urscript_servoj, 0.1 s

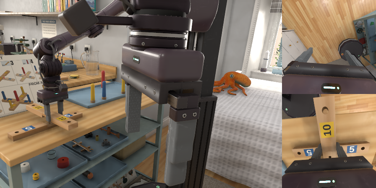R joints 48 28 -74 67 -68 -30 -3, 481 -155 56, 0 0 -100, 86 51 0, 44. L joints -13 107 -11 100 -63 12 103, 376 520 283, 0 1 -100, 0 -100 -1, 110. Torso joints 860. Base. Camera 487 731 419, -39 -87 -29, -92 39 6
servoj([0.8401, 0.4851, -1.2931, 1.1729, -1.1888, -0.5277, -0.0467]) # right
rq_move(152) # right
servoj([-0.2344, 1.8735, -0.1873, 1.7390, -1.0959, 0.2122, 1.7979]) # left
rq_move(0) # left
set_torso([0.860])
set_base([0.000, 0.000, 0.0000])

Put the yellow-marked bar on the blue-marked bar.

servoj([0.8389, 0.4812, -1.2965, 1.1624, -1.1803, -0.5277, -0.0540]) # right
rq_move(175) # right
